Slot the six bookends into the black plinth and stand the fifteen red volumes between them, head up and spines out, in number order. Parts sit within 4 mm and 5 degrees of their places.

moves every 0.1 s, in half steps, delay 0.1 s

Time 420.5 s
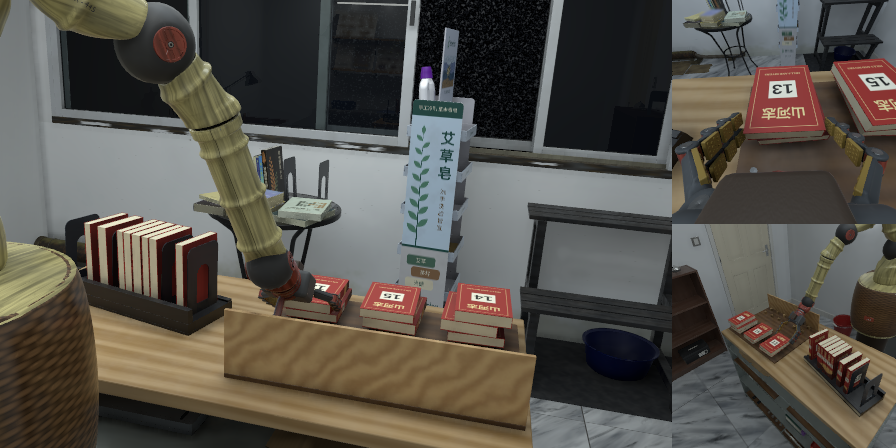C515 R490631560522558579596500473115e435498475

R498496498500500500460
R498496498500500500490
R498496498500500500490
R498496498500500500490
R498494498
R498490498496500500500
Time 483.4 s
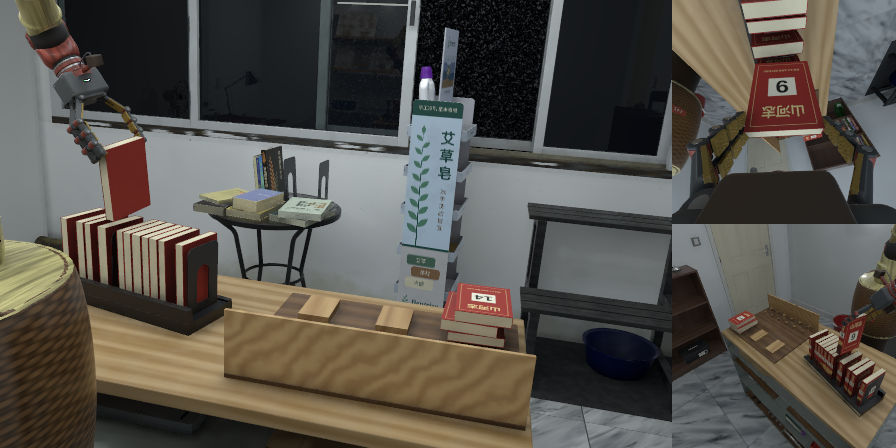C515 R388555580556581484545486588113e365440503

hold
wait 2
R502496496500500498500
R502496496500502496500
R502496498499502494500
R502496498497502494500
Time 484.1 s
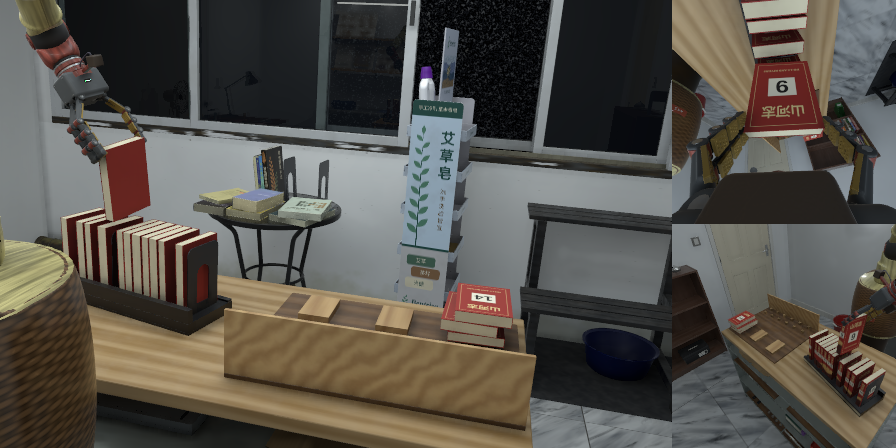C515 R388555580558580483546486588113e364441504

R502496498497500494500
hold
R502496496500500498500
R502494496
hold
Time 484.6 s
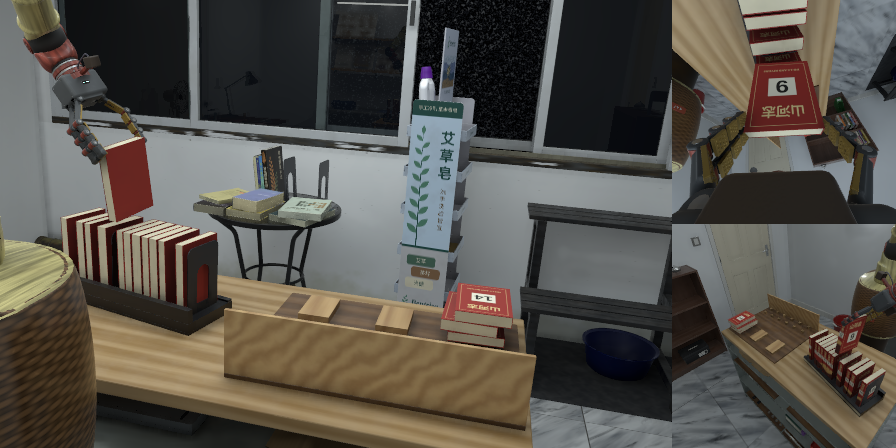C515 R388555580560578482546485588113e363442505

hold
hold
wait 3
R498502498
R496508498
R494514501500500498500
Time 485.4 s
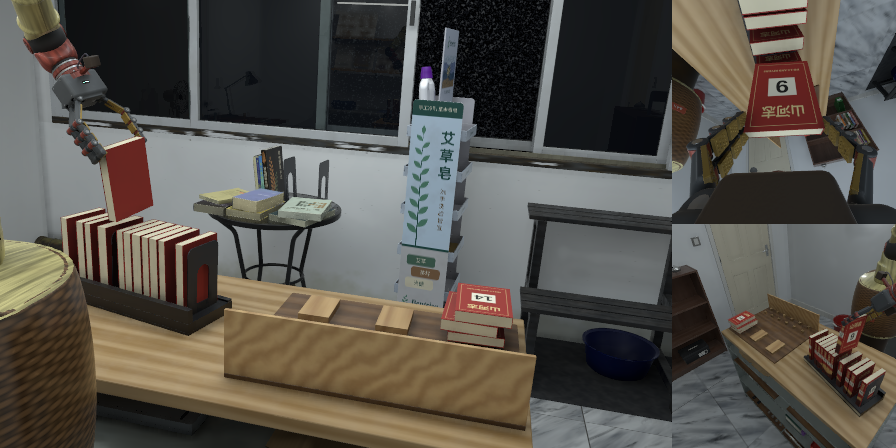C515 R388556580560578481546486588113e363443506

R494512501
R498512498
R502510496
R507508493
R509504493
